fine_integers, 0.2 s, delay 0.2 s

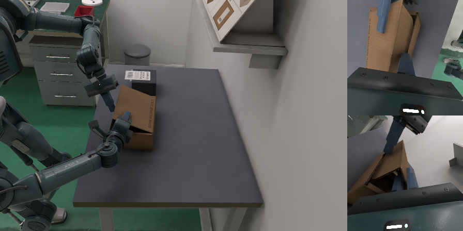R 497 -26 932, 18 98 -6, 36 0 93, 9. L 439 33 920, 40 -26 -88, -91 2 -42, 0. Base. Camera 585 -843 1605, 8 78 -63, 100 -3 8
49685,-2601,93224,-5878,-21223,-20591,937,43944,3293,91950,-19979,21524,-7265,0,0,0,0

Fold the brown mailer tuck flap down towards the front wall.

49376,-2629,92857,-5504,-21181,-20888,724,43871,3399,91459,-20109,21618,-7100,4,-1,-2,-1
